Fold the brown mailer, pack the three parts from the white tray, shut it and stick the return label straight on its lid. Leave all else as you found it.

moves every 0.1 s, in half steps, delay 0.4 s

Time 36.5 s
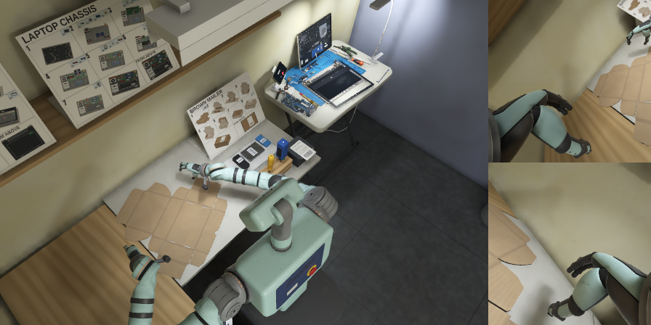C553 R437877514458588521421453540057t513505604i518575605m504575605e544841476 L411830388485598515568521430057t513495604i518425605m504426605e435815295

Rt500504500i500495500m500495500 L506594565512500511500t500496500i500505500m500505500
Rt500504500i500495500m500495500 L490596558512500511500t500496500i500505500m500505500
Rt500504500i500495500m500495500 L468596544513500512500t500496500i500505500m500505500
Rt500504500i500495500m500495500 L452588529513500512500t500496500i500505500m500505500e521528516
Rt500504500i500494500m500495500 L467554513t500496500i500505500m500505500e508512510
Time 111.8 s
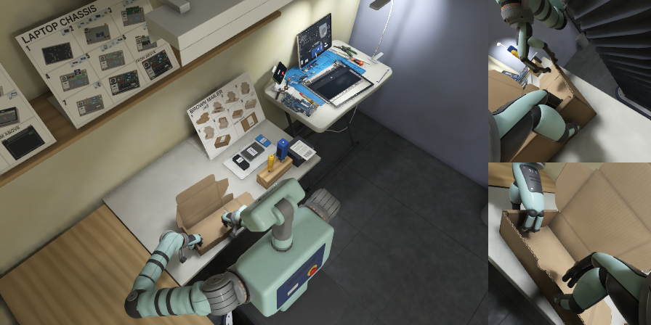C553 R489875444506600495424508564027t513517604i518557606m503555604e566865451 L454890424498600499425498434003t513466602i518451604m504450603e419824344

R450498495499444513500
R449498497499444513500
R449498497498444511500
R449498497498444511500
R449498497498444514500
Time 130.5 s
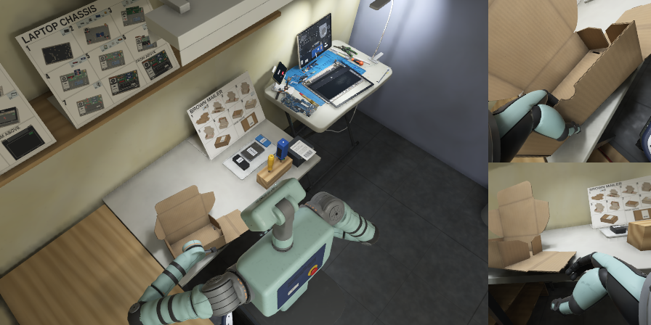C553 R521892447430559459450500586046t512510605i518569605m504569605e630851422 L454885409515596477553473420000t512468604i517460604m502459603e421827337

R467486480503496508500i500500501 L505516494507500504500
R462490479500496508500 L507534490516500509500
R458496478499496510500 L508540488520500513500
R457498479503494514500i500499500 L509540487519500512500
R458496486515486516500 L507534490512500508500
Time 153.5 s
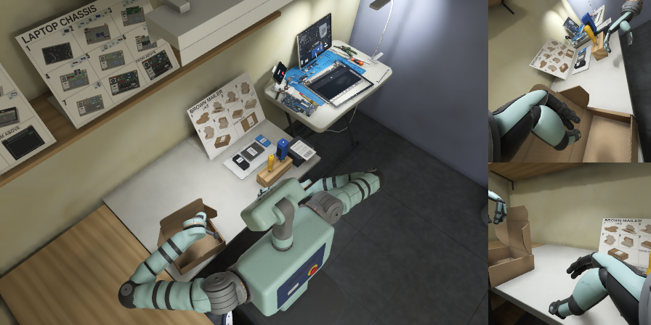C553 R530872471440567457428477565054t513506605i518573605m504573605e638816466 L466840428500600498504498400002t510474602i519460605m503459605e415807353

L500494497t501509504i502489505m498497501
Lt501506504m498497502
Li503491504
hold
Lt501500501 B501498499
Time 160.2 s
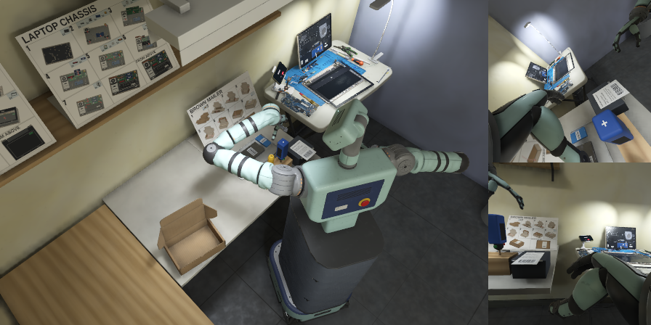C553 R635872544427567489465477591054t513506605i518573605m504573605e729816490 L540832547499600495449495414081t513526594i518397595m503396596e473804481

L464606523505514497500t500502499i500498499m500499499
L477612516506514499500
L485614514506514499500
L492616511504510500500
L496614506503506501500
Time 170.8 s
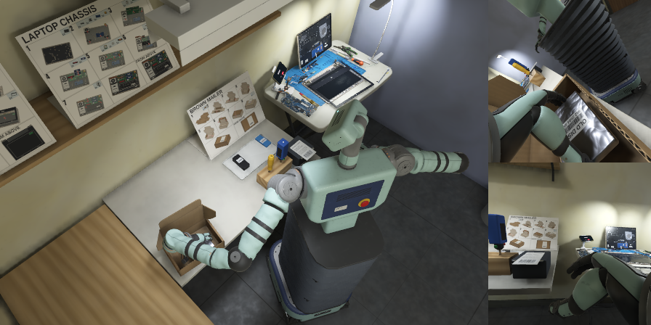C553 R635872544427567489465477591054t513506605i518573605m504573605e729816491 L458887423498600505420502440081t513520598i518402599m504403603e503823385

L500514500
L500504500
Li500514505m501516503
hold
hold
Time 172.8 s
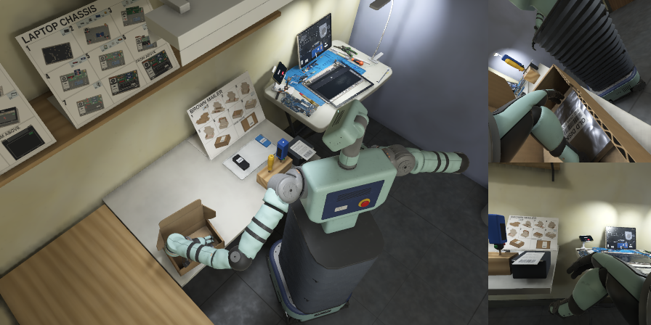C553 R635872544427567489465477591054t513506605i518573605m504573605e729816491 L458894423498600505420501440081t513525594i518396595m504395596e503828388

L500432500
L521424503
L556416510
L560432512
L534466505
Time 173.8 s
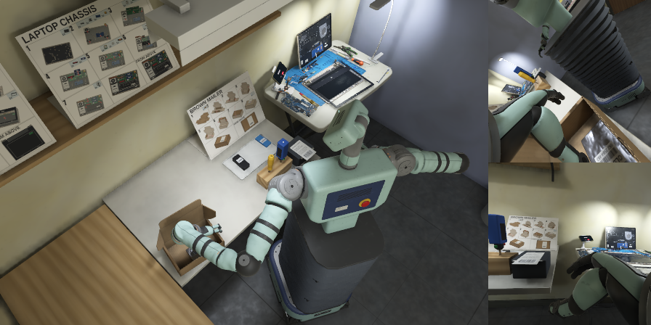C553 R636872544427567489465477591054t513506605i518573605m504573605e729816491 L468871425497600505420500440081t513525595i518396595m504396596e510813377

L502498504
L502498504
hold
hold
L547494530500498500500t500498501i500502502m500502502e532528493
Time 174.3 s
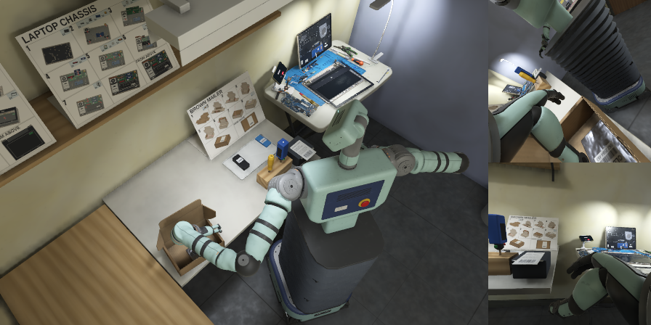C553 R635872544427567489465477591054t513506605i518573605m504573605e729816491 L468871425498600505420501440081t513525595i518396595m504396596e509813377

L592492563t500493505i500508506m500507506e551542490
L607492574500498500500t500489507i500512508m500511508e544532494
L605494579i500514508m500513507e532526497
L594496589501498497500t500494503i500515505m500513504e511530508
L577496600501496497500t500494503i500514503m500513502e483536524
L546498613500494496500t500491503i500508501m500511501e446544548
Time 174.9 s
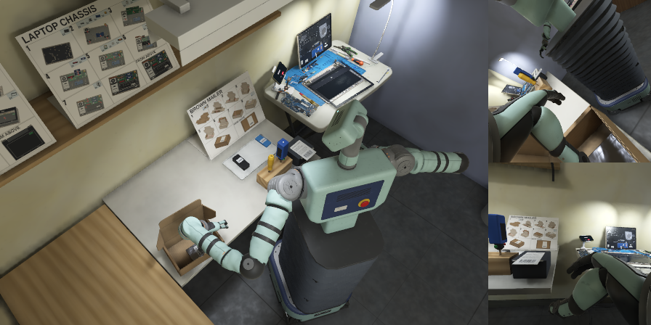C553 R635872543427567489465477591054t513506605i518573605m504573605e729816491 L481870434497600504420500439081t513521598i518401599m504400600e518819376

L516500624t500488502i500505500m500505500e411538567
L495502628501496497500t500490501m500504500
L485500631501494497500
L481500631502492499500t500497501i500502500
L483500630502492499500t500487501i500509501m500505500e434532614
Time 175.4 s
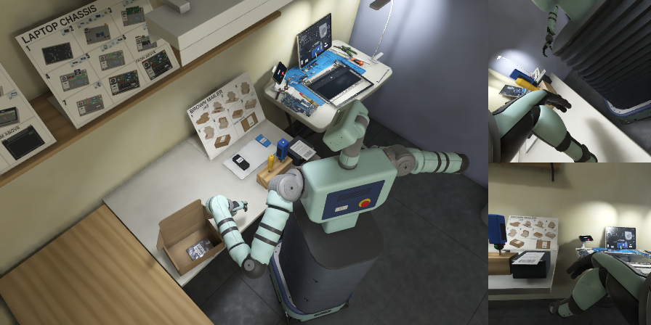C553 R636872543427567489465477591054t513506605i518573605m504573605e729816491 L500870462498600503423501437075t513508604i518420606m504420606e507828385

L486498628502494499500t500499500i500499500m500501500e449532620
L492498630502494499500m500499500e458526622
L509500628i500495499e474524621
L527500625503496501500e489526620
L547500620503496501500e503528617
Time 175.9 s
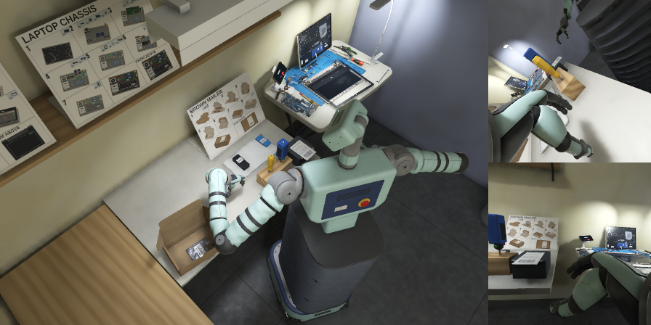C553 R635872544427567489465477591054t513506605i518573605m504573605e729816491 L496871497500600502426501433056t513494606i518427606m504424606e485836415

L559500613503496501500e516528615
L565500611e526524614
L568500612502498499500e535518614
L568500612502496499500e543512613
L565502611e551506611
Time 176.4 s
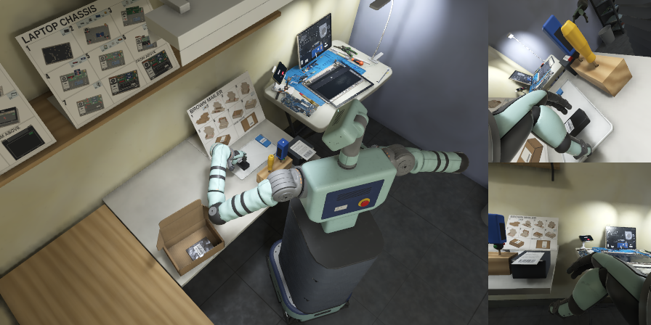C553 R635872544427567489465477591054t513506605i518573605m504573605e729816491 L502873532501600501428502430064t512499605i518422605m504422606e482843449

L567502610503498501500e559500607
L567508605503498501500
L551540584
L534568554503498501500
L518550527
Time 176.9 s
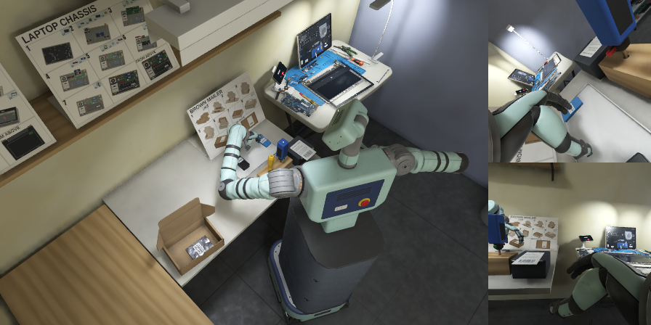C553 R635872544427567489465477591054t513506605i518573605m504573605e729816490 L520874563502600501430502429064t513499605i518422605m504422606e494845480

hold
L499500498
hold
hold
L499498498
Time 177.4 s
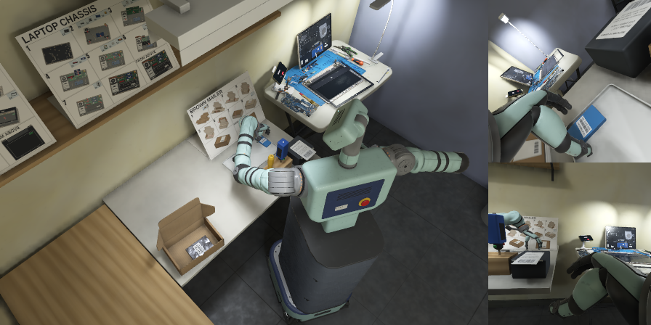C553 R636872544427567489465477591054t513506605i518573605m504573605e729816490 L530885580502600501431502428064t513499605i518422605m504422606e505845492

L498498496
L496498497
hold
hold
hold
L502510490
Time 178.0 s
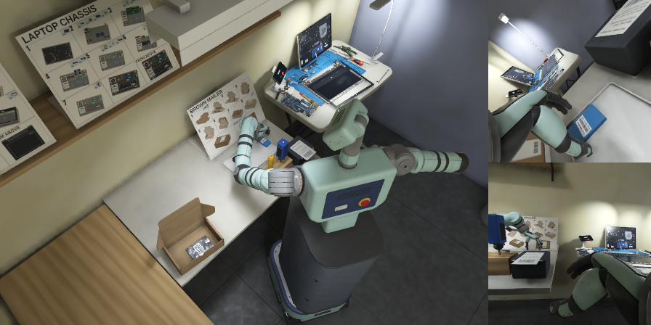C553 R636872544427567489465477591054t513506605i518573605m504573605e729816490 L530885580501600502431502428064t513499605i518422605m504422606e505846492

L504522485
L501522488
L499516494
L498512496
L498506496
L496502496
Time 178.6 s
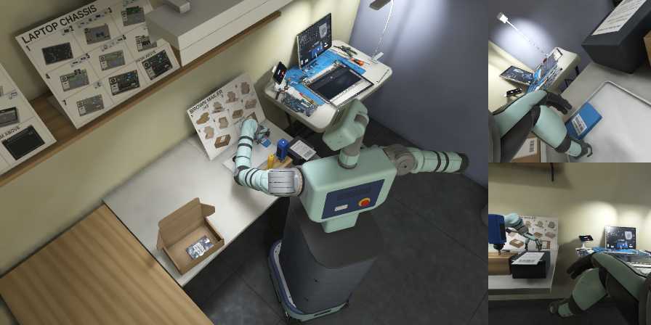C553 R636872544427567489465477591054t513506605i518573605m504573605e729816490 L530889578501600502431502428064t513499605i518422605m504422606e506847490

L494504492
L491506491
L491510491
L490510489m500504500
L489510488m500506501
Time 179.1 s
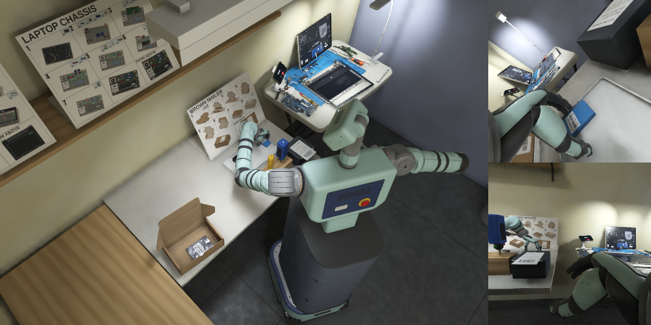C553 R636872544427567489465477591054t513506605i518573605m504573605e729816490 L530891577502600502431503428065t513499605i518422605m504421605e506848489

L491508491m500509501
Lm500503501
hold
Lm500498500
Lt500498499i500504500m500503499
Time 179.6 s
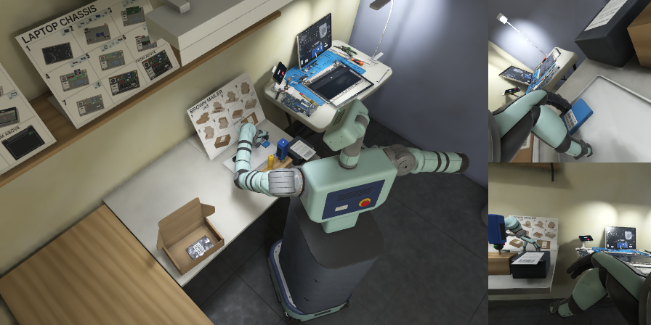C553 R636872544427567489465477591054t513506605i518573605m504573605e729816490 L528893575502600502431503428065t513499605i518421605m504422605e505849487

L500498500t500496500i500506501m500505500
L501498502t500495500i500506500m500505500
L501494502t500494500i500505500m500505500
L500484500i500504500m500505500
L499454498t500495500i500505500m500505500
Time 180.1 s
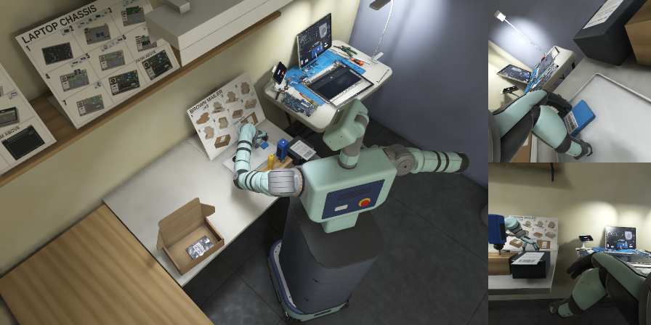C553 R636872544427567489465477591054t513506605i518573605m504573605e729816490 L528893576501600501431502428059t513497604i518425605m504426605e505849487

L496428493t500495500i500505500m500505500
L484416472t500495500i500505500m500505500
L468418446t500496500i500505500m500505500
L450446418500502500500t500496500i500505500m500505500e444496434
L437478397t500496500i500505500m500505500e447504408
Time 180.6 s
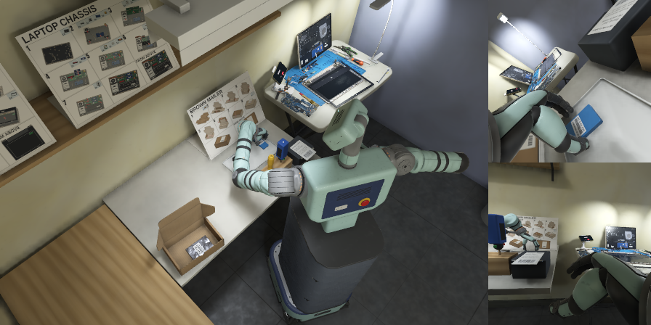C553 R636872544427567489465477591054t513506605i518573605m504573605e729816490 L528884576501600502431502428044t513490604i518433605m504433605e502846488

L432494388499502498500t500496500i500505500m500505500e449500396
L432496387499504498500t500496500i500505500m500505500e456492390
L434498388t500496500i500505500m500505500e463486391
L435498389t500496500i500505500m500505500e469482390
L437496388498504501500t499496500i500506500m500505500e478478390
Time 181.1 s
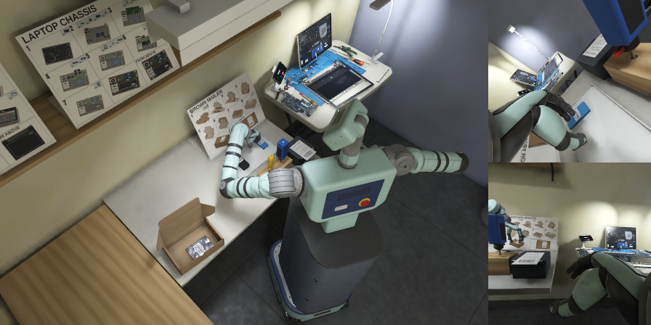C553 R635872544427567489465477591054t513506605i518573605m504573605e729816490 L514872553501600503430503428030t513484604i518441605m504441605e488845467

L441496384t499496500i500506500m500505500e488472387
L457496379500504500500t500495500i500506500m500506500e503472382
L474496374500504500500t500495500i500506500m500506500e516472382
L493496371498506501500t500495500i500506500m500506500e528474383
L509496372498506501500t500495500i500506500m500506500e542474384
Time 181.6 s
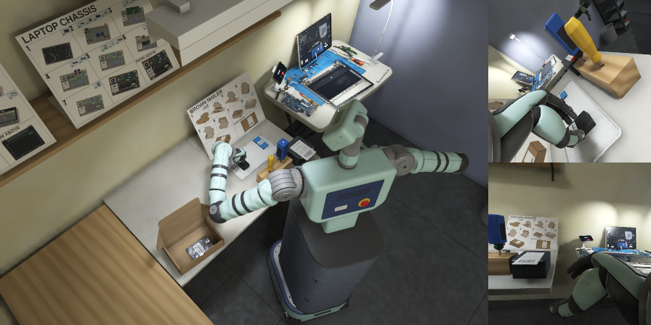C553 R635872544427567489465477591054t513506605i518573605m504573605e729816490 L497872522500600503428503430017t513478604i518449606m504449606e481840435

L516496373500506500500t500495500e558472383
L518494372500506500500t500495500e569468389
L517496370498506501500t500495500e581466394
L514496372498506501500t500495500e588460404
L501496374498506501500t500494500e588454417
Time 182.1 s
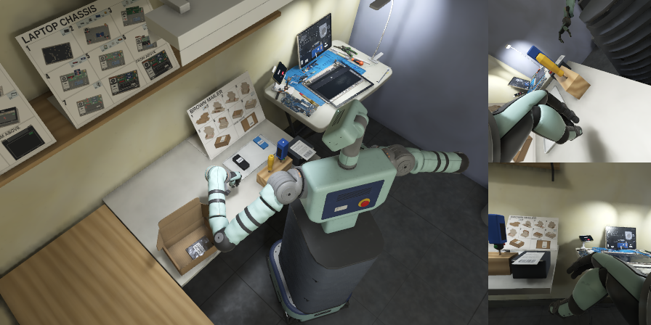C553 R635872544427567489465477591054t513506605i518573605m504573605e729816491 L497871488500600505425503434001t513471605i518458606m504458606e492833402

L481496378498506501500t501495498i500502499m500501499e577450434
L449498389t500497498i500501499e546456459
L422500403500504500500t500497499
L403502415t501494498i500501499
L394504424498502501500
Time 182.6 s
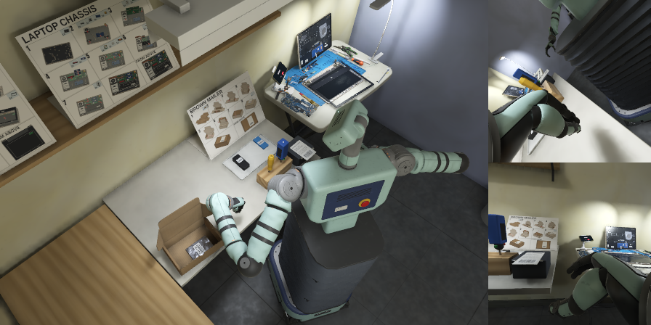C553 R636872544427567489465477591054t513506605i518573605m504573605e729816491 L498870453499600506422502438000t512467605i518459605m504459606e516823378

L399514437
L409526452
L431542474
L454552494
L473550500t501495499e487542527
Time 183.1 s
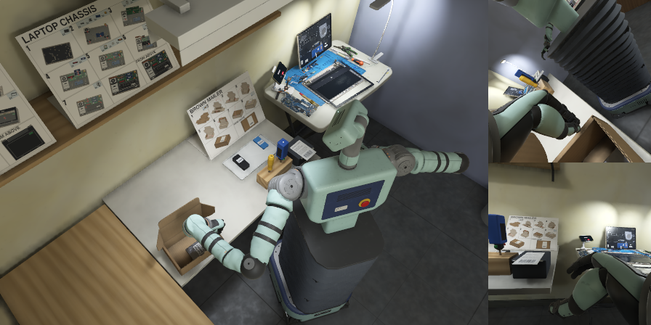C553 R635872544427567489465477591054t513506605i518573605m504573605e729816491 L474872430500600506420504440000t512467605i518460605m504459605e512815377

L489544501499502503500
L496540500
L500536500t501496499i500499500
L500520500t501496498
L500504500
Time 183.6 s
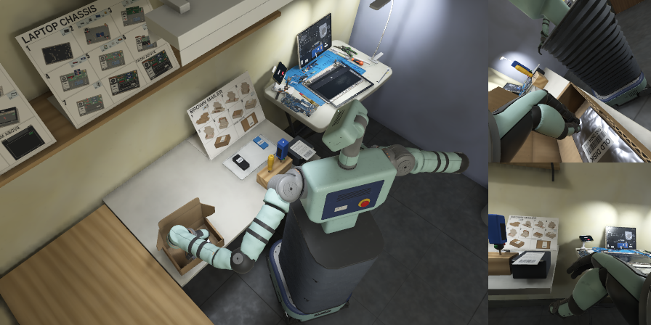C553 R635872544427567489465477591054t513506605i518573605m504573605e729816491 L462885427500600506420503441000t512467605i518460605m504459605e505824384

hold
hold
hold
hold
hold
L503496501
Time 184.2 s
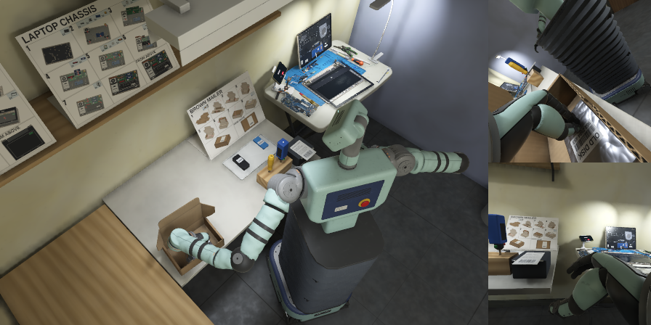C553 R635872544427567489465477591054t513506605i518573605m504573605e729816491 L462890427499600506420502441000t512467604i518460605m504459605e505827386

Lt500496499
hold
L500498500
Li501499500
L500476500t501499499i501496501m500498500
L503434501t500511501i502482504m499485502
L513402503t500524501i501470503m500475502
L523386506t500526500i501470500m500476500e506432468
L540388522501506497500i499480497m500483499e513448473
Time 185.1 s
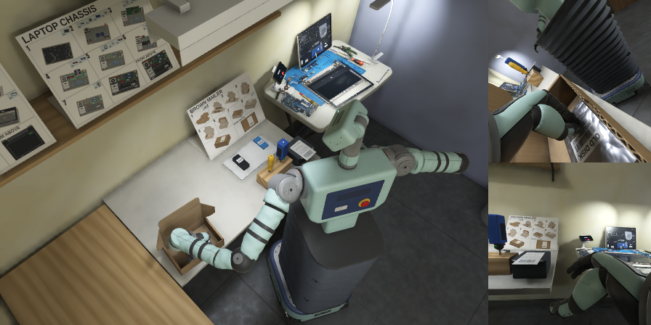C553 R635872544427567489465477591054t513506605i518573605m504573605e729816491 L462888427499600506420502441000t512467604i518460605m504459605e505826385

L561402545502514495500t501509499m500490499e509462482
L576420562503520492500i499496498e498484496
L584434572504526489500e487488502
L584444581504526491500t501500500i499501500
L581450589504522491500t500499500
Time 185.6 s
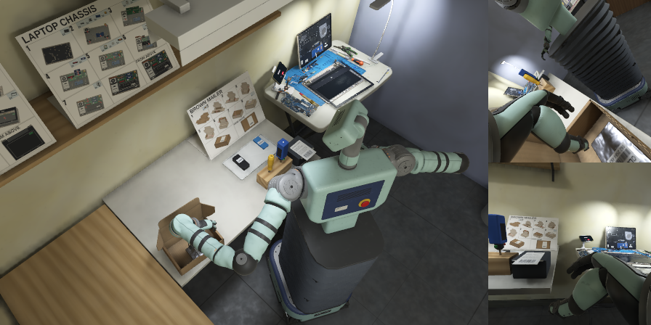C553 R635872543427567489465477591054t513506605i518573605m504573605e729816491 L471860433499600506417502445053t512494604i519427606m503430606e507811378

L572458598503516492500t500499500
L562470610503508492500
L547482620502500495500
L532492625501492497500
L525498629501488497500
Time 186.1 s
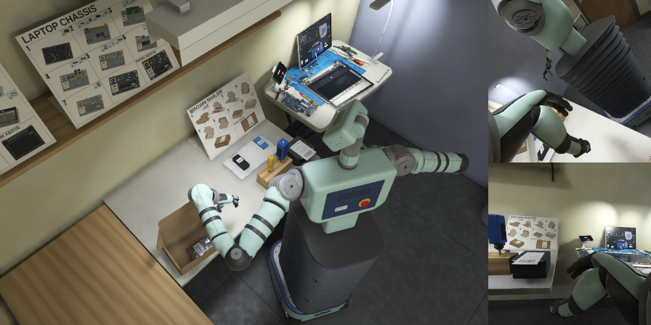C553 R635872544427567489465477591054t513506605i518573605m504573605e729816491 L493846456506600507407508463055t513495604i517427605m503427606e498807383

L520500629504486498500e436506608
L518502630504484498500
L518504630502482499500
L520506629503482501500e464490619
L524512627503484501500e478520621
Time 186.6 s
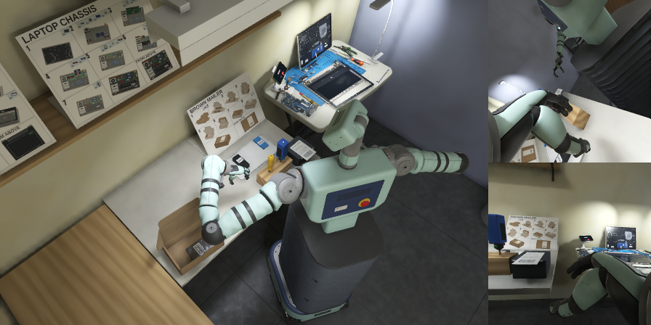C553 R635872544427567489465477591054t513506605i518573605m504573605e729816491 L502844491509599506410511458055t513495604i517427605m503427606e476808409

L529520624503484501500e493550620
L536528621501484502500e508564617
L542538618502486504500
L548546613500486504500
L551550609500486504500
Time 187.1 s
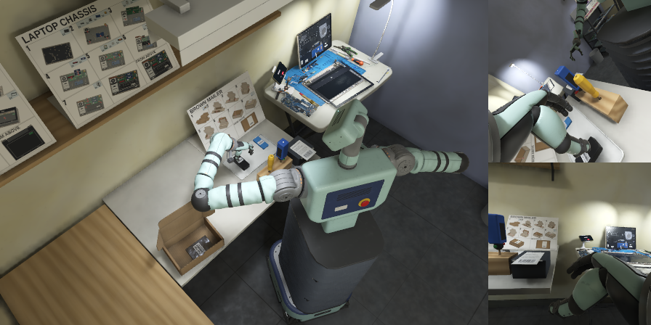C553 R635872544427567489465477591054t513506605i518573605m504573605e729816491 L507849526508600505417509445055t513495604i517427605m503427606e467810442

L550552607500486504500
L549554605500486504500
L551556604500488504500
L542570587500490504500
L528596555500492504500
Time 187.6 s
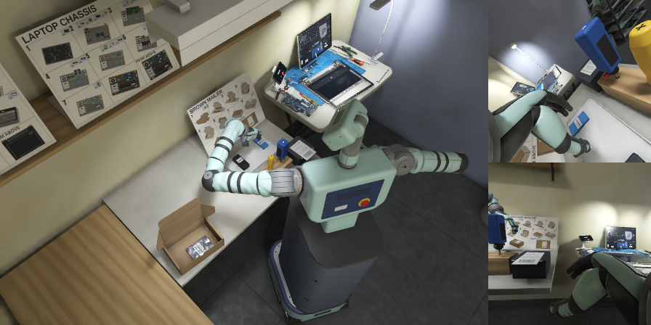C553 R635872544427567489465477591054t513506605i518573605m504573605e729816490 L519863557505600502424505435055t513495604i517427605m503427606e477825473

L516586528
L506540508504498503500
L499508498
hold
hold
